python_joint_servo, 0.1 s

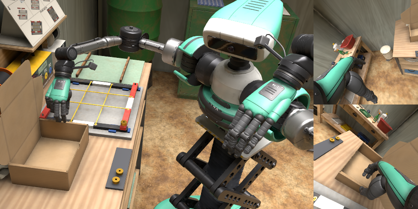R joints 103 68 -89 86 111 -63 -34, 570 -316 978, 0 1 -100, 66 75 1, 32, tips 15 23 124, 24 70 125, 6 70 125, -10 40 66, -22 39 60. L joints 116 66 -48 104 88 -115 34, 413 323 1268, 0 0 -100, -100 0 0, 96, tips 15 12 123, 21 -106 124, 4 -106 125, -13 -107 122, -28 -104 102. Torso joints 218. Base. Camera 933 633 1701, -53 -64 -55, -80 59 9
right.servo_j([1.791, 1.184, -1.548, 1.503, 1.941, -1.097, -0.599])
right.gripper.move(0.032)
right.move_thumb(0.015, 0.023, 0.124)
right.move_index(0.024, 0.070, 0.125)
right.move_middle(0.006, 0.070, 0.125)
right.move_ring(-0.010, 0.040, 0.066)
right.move_little(-0.022, 0.039, 0.060)
left.servo_j([2.025, 1.157, -0.832, 1.808, 1.529, -2.006, 0.592])
left.gripper.move(0.096)
left.move_thumb(0.015, 0.012, 0.123)
left.move_index(0.021, -0.106, 0.124)
left.move_middle(0.004, -0.106, 0.125)
left.move_ring(-0.013, -0.107, 0.122)
left.move_little(-0.028, -0.104, 0.102)
torso.move(0.218)
base.move(0.000, 0.000, 0.000)

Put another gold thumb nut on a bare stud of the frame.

right.servo_j([1.771, 1.174, -1.548, 1.464, 1.945, -1.096, -0.646])
right.move_thumb(0.014, 0.023, 0.124)
right.move_middle(0.006, 0.071, 0.125)
right.move_ring(-0.010, 0.041, 0.066)
left.servo_j([2.025, 1.158, -0.831, 1.808, 1.530, -2.006, 0.592])
